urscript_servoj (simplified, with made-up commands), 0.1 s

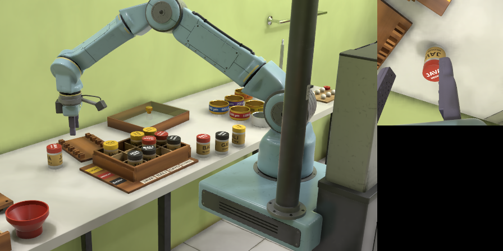R joints -17 53 16 75 -33 64 -27, 626 268 888, 0 0 -100, -71 71 0, 55. Torso joints 517. Base. Camera -591 1124 1453, 62 -70 -35, -74 -67 1
servoj([-0.2909, 0.9333, 0.2788, 1.3018, -0.5748, 1.1087, -0.4640])
rq_move(62)
set_torso([0.517])
set_base([0.000, 0.000, 0.0000])

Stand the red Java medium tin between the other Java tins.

servoj([-0.3330, 1.0244, 0.2674, 1.1283, -0.5960, 1.1989, -0.4996])
set_base([0.000, 0.000, -0.0001])
